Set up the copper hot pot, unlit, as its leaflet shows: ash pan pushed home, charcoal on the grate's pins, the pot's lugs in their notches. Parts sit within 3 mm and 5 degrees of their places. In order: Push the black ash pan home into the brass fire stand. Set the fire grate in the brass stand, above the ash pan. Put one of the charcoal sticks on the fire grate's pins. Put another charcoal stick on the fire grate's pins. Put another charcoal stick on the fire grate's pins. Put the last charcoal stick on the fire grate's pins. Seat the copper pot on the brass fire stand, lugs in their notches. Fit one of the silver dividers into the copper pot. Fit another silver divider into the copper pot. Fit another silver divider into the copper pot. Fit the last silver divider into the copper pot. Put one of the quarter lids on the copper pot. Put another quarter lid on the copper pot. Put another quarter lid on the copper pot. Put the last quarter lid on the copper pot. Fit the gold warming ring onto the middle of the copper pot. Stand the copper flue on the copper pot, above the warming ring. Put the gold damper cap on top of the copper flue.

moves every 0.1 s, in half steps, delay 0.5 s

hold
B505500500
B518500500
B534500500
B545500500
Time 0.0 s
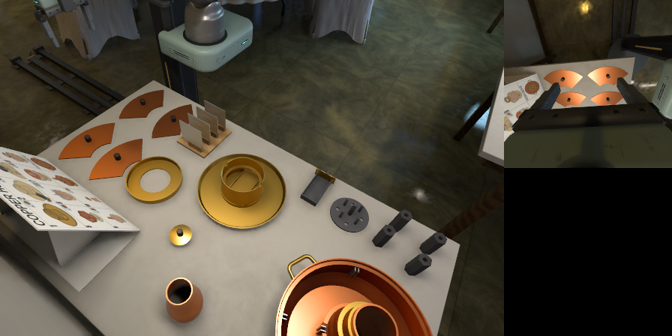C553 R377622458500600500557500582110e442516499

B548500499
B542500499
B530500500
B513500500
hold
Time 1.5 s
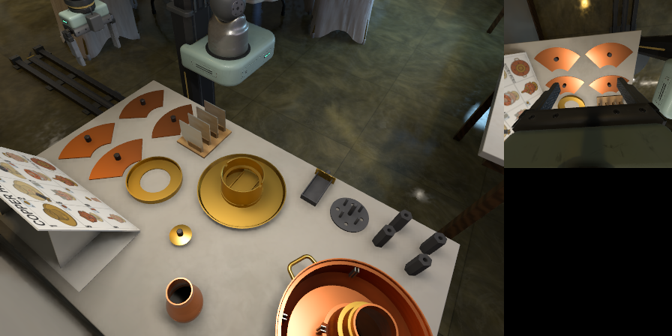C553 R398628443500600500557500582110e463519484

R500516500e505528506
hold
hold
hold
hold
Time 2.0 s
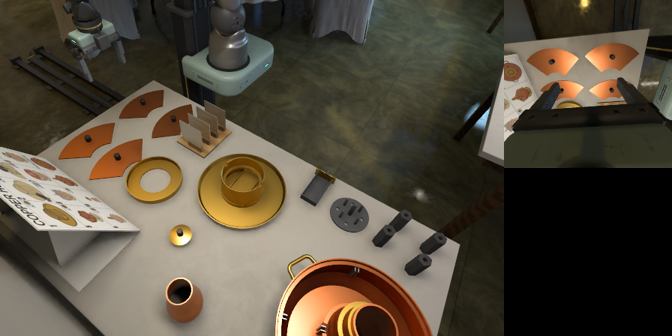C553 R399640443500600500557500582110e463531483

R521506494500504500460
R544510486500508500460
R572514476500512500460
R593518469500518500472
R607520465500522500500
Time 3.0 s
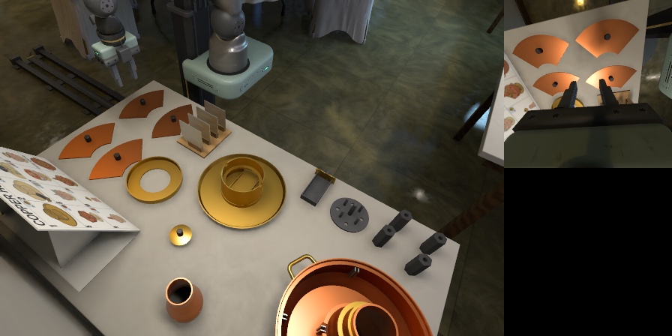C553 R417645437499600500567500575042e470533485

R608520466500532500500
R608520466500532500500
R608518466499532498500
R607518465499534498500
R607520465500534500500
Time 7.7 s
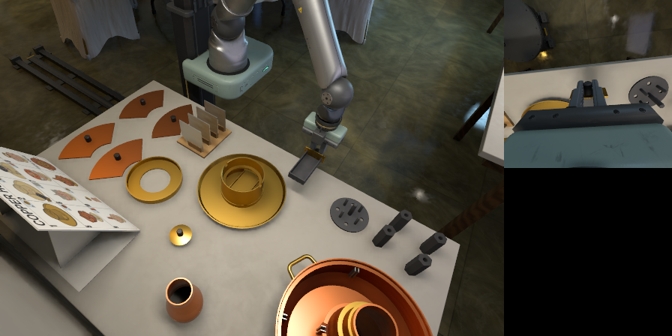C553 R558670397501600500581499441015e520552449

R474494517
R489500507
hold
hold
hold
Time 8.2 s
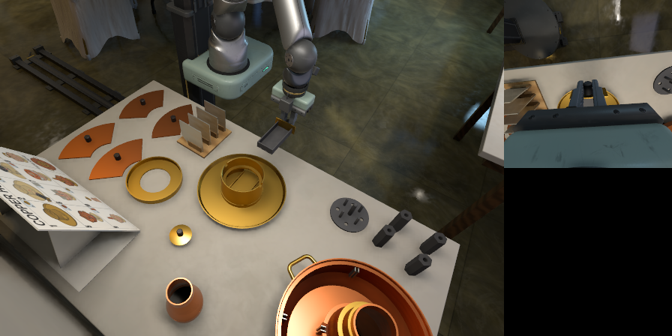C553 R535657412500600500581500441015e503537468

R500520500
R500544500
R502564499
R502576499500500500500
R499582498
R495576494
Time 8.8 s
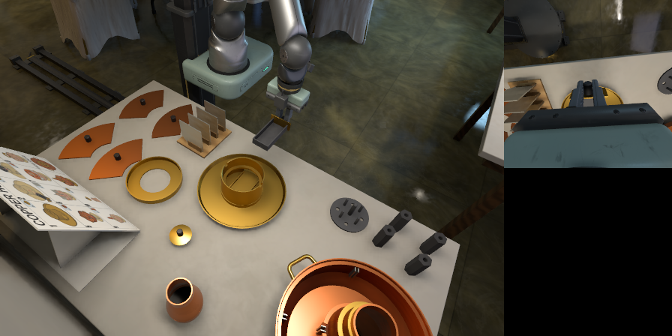C553 R533657413500600500581500442015e501536470

R490554484
R486532477
R484514478
R487504481
R488498484
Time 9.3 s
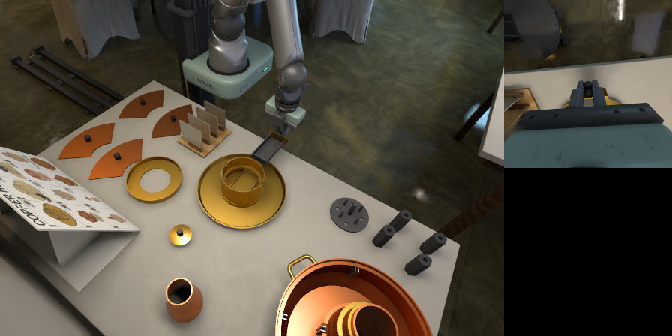C553 R533676413500600500581500442015e508543458

R489498486
R493500489
hold
hold
R495498488
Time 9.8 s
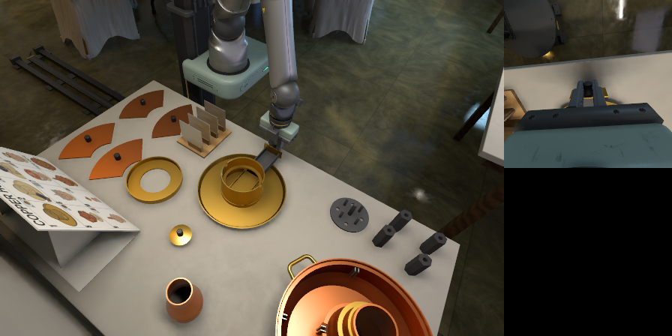C553 R530684407500600500581500442015e508548449

hold
R501498496
R505500504
R504500507
hold
R496498499
R493498494
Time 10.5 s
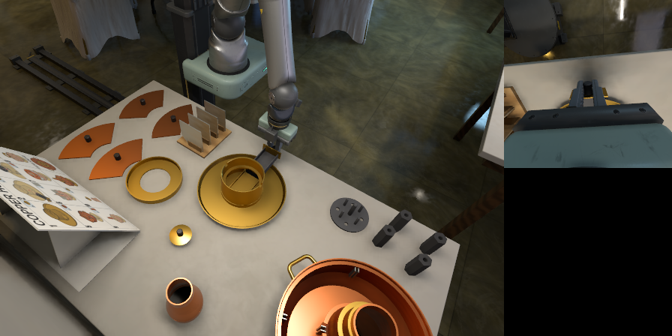C553 R529684407500600501582500442015e508548449

R494498492
R494500492
R496500493e490502493
R497500495e491502495
hold
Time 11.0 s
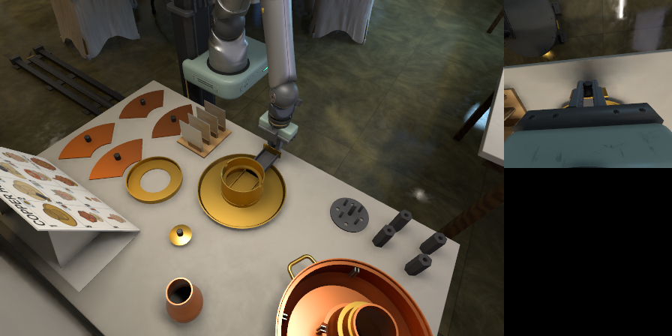C553 R529684408500600500581500442015e509548450

hold
hold
R488500484
R476500468
R470500455
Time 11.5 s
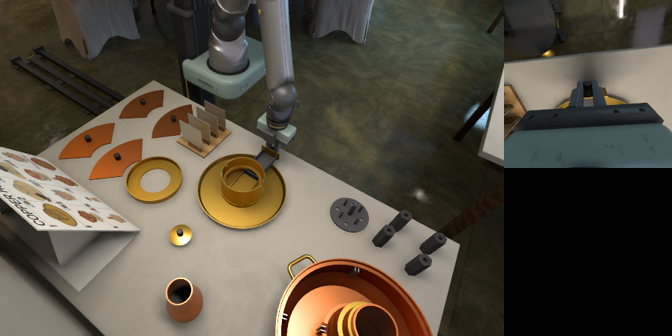C553 R528684406500600500581500442015e507548448

R466500452
R465502450
R468502455
R477502466
R484502476
R488502484
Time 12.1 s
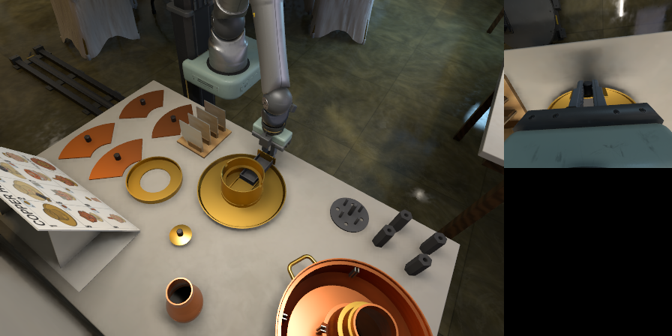C553 R524684400500600500581500442015e504550445

R489502486
hold
hold
R500504500
hold
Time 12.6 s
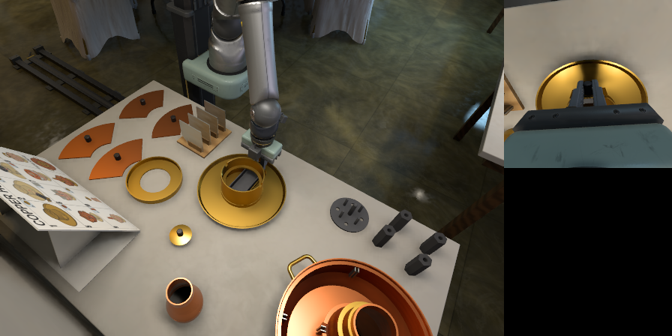C553 R516685389500600500581500442015e500553440

R500504500500500500517
hold
hold
hold
R500496500
R500480500
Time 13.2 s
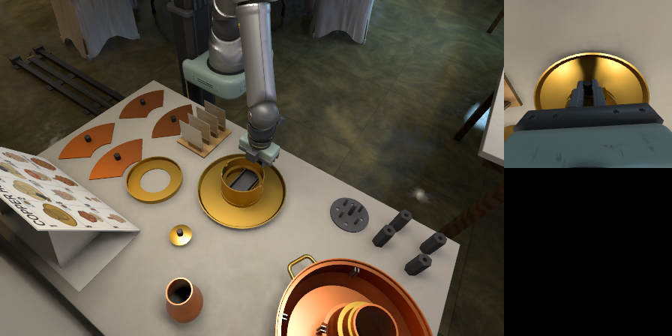C553 R515685387500600500582500442015e499554439

R502464501
R509460497
R522466488
R549470475500498500500
R574470464500496500500
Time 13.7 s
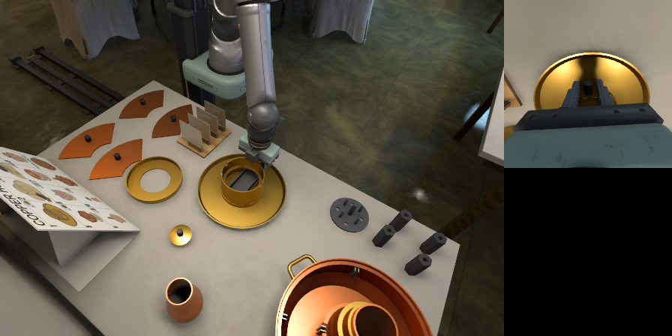C553 R515683387500600500582500442032e499553440

R593472455500494500500e533522481
R601476449500494500504
R606480446500494500500
R608484447500494500500
R606490444500492500500
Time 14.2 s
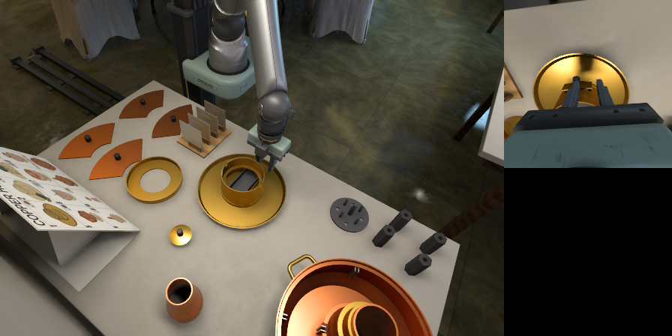C553 R523674383500600500582500443032e501551443

R606496444500492500500
R606502446499494498500
R603506449499494498500
R586510457498494499500
R569512466498496499500
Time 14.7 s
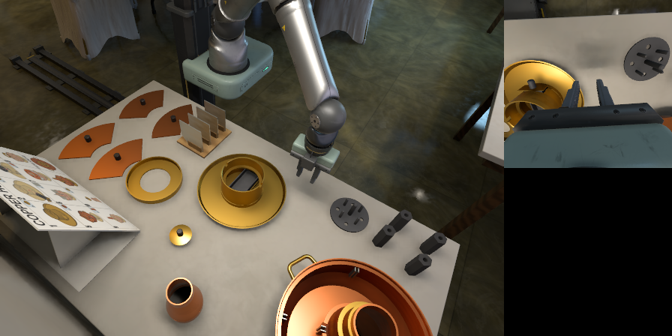C553 R552668369499600501585501448032e513560437

R542510477
R523508486
hold
R502502499
hold
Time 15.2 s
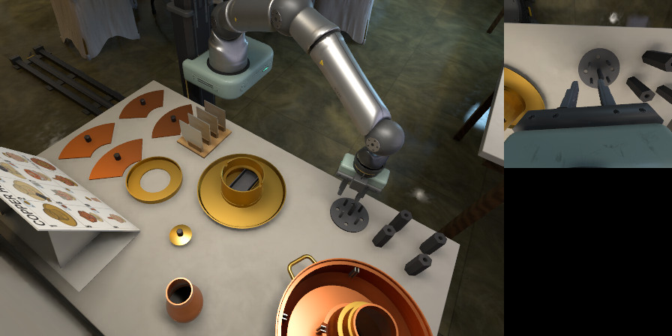C553 R578670355500600501589501453036e529582427

hold
R500516500500498500500
R500534500
R502542501
R502534501500500500490
R500520500
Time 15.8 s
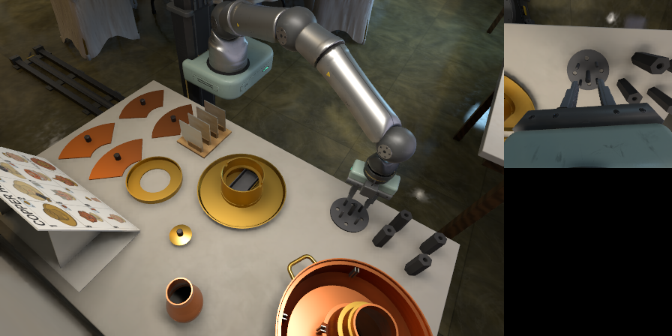C553 R583671353500600500589500454036e533590425

R498508499500500500471
hold
R500502500
hold
R500498500
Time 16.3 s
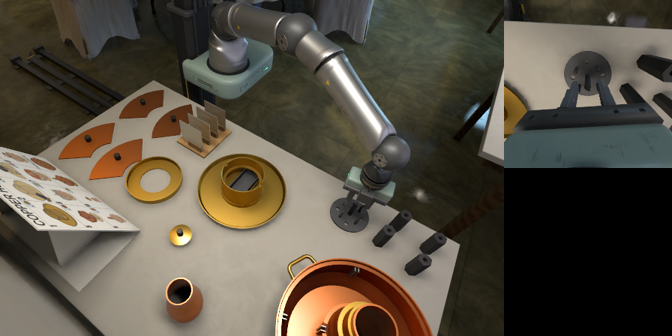C553 R583679353500600500589500454029e534594424

R498484499
R491462502
R467442507500502500500
R437432515500504500500e449414516
R413434520500504500500
R399440524500504500500
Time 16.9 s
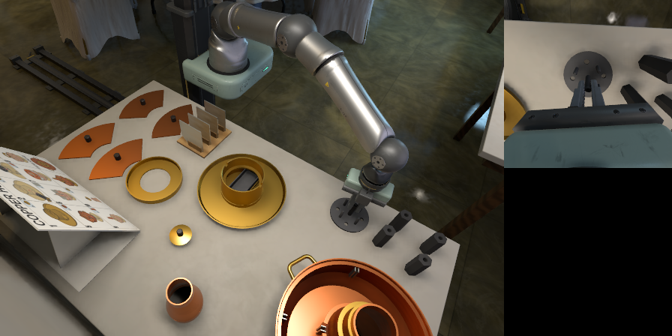C553 R583680353500600500589500454012e534594424

R394450527500506500500
R390456525500506500500
R388462527502504501500
R386466526502506501500
R386470526500506500500
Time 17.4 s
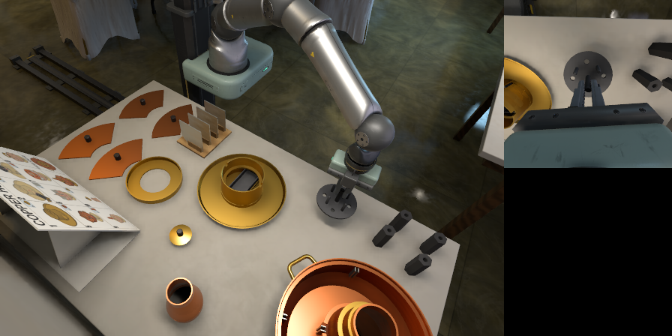C553 R567664356500600500588500452012e524577428

R384476526500506500500
R385484528502506501500
R390494525e448472526
R408506522499504502500
R431518515
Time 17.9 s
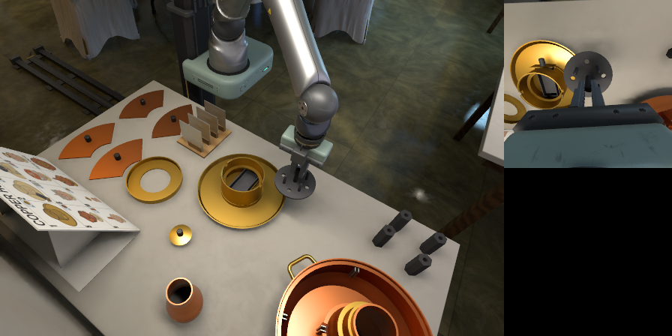C553 R536654364500600500585500447012e507556438

R464520510502502501500
R484516504
R498508501
hold
hold
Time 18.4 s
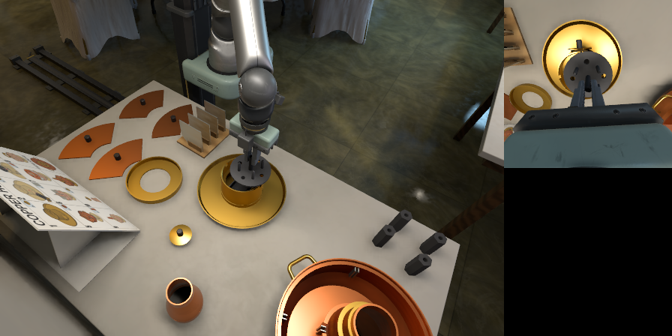C553 R507653371500600500583500444012e493547447

R498506499
R498516499
R500522500
R500522500
R501526498
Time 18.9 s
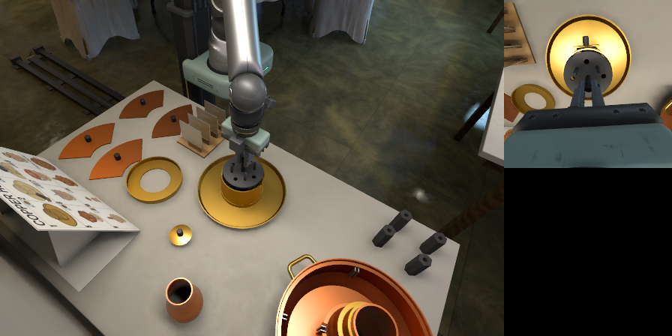C553 R504656372500600501582500443012e492547446

R500528500
R500522500
R500516500
R500508500
hold
